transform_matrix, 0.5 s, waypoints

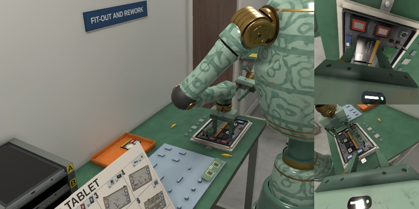R 454 28 105, -27 82 -51, 95 31 0, 50. L 270 191 26, 1 0 -100, 76 65 1, 63. Base. Camera -778 769 717, 88 -23 -41, -28 -96 -5
right matrix: -0.162 0.949 -0.270 0.454 0.479 0.315 0.819 0.028 0.863 0.004 -0.506 0.105; gripper: 0.050
left matrix: -0.647 0.763 0.008 0.270 0.763 0.647 0.003 0.191 -0.002 0.008 -1.000 0.026; gripper: 0.063
base: 0.000 0.000 0.000

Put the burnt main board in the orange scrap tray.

right matrix: -0.163 0.949 -0.270 0.454 0.479 0.315 0.820 0.028 0.863 0.004 -0.506 0.105
left matrix: -0.646 0.763 0.008 0.292 0.763 0.646 0.003 0.192 -0.003 0.008 -1.000 0.076; gripper: 0.040
